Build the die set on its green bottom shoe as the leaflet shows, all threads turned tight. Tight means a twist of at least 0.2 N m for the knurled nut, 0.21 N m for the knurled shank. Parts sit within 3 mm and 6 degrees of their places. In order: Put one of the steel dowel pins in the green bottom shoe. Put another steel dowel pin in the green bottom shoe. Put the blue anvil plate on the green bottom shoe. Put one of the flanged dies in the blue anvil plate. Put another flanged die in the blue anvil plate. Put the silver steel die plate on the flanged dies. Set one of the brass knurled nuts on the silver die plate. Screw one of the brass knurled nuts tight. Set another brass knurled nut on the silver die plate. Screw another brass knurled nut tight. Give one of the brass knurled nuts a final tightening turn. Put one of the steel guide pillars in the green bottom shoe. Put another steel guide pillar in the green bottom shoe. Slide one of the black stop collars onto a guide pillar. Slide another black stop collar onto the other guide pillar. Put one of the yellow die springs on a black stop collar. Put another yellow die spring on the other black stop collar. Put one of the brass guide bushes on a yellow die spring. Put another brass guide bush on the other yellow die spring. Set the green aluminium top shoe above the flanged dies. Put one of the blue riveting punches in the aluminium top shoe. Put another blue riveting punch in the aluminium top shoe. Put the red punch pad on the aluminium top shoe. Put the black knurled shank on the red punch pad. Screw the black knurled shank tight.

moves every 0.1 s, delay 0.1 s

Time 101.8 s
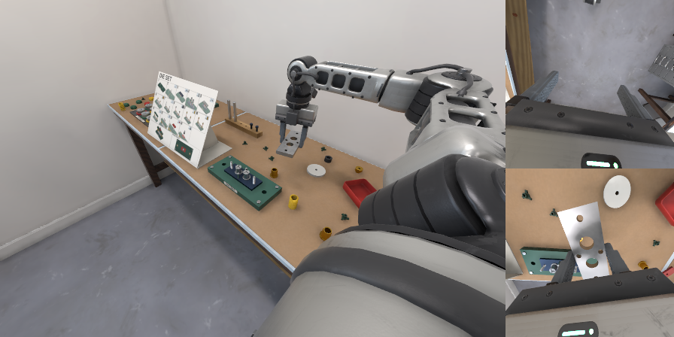C540 R529586382500600500591500459054e581530330 L393534266500600500431500428110e398490195 E454540

R459515493500465500500
R458516493500465500500
R458516492500465500500
R458516493500465501500e468493514
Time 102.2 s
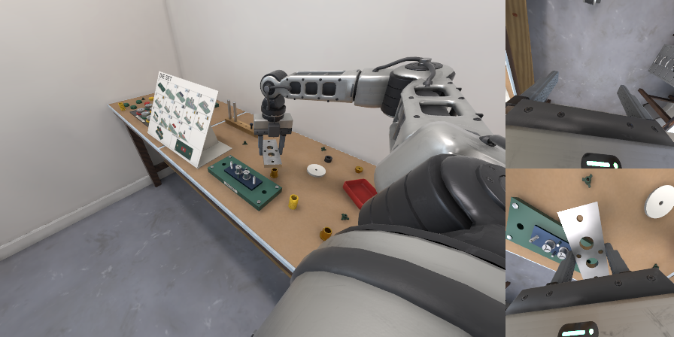C540 R512594379501600499600499509054e571528336 L394534266500600500431500428110e398490195 E454540

R458515493500465501500e466494513
R463513494501468500500
R469511494500471500500
R479506496500478501500
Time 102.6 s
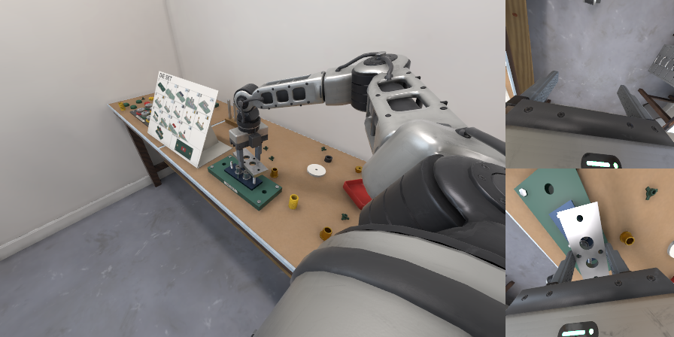C540 R495601376501600500583499556054e557526342 L394534266500600500431500428110e398490195 E454540

R488502498500485501500
R496500500500492500500
hold
hold
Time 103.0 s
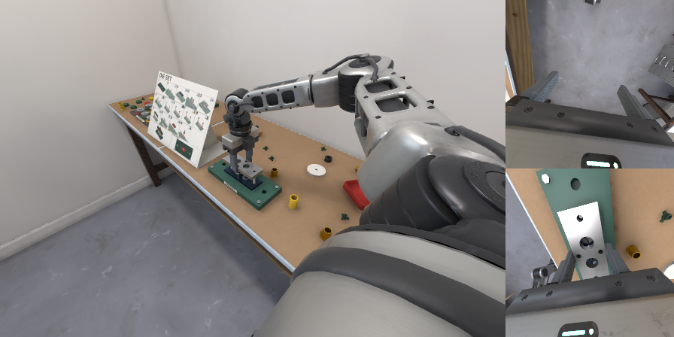C540 R490603375500600500570500572054e551527343 L394534266500600500431500428110e398490195 E454540

hold
hold
hold
R500497500
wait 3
R500500499
R499503499
R499505499
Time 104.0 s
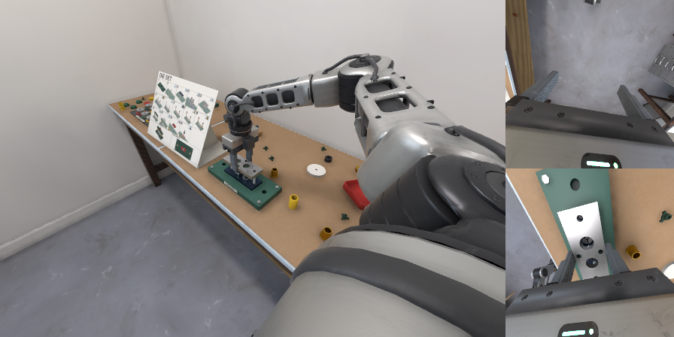C540 R490603375500600500570500571054e551527343 L394534266500600500431500428110e398490195 E454540

R500505500
R501504500
R501502501
R500500501
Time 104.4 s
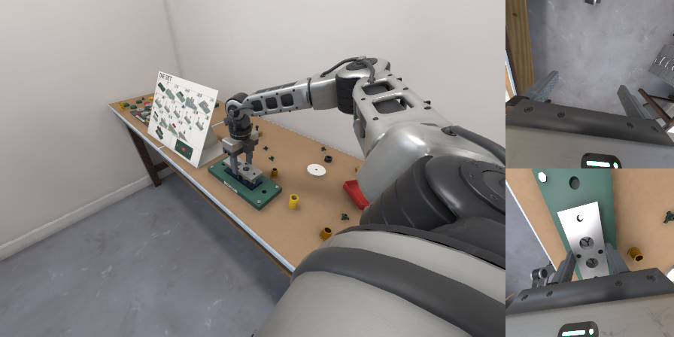C540 R490606375500600500570500571054e550528343 L394534266500600500431500428110e398490195 E454540

R498498501
R498498499
R498498498
R500498497
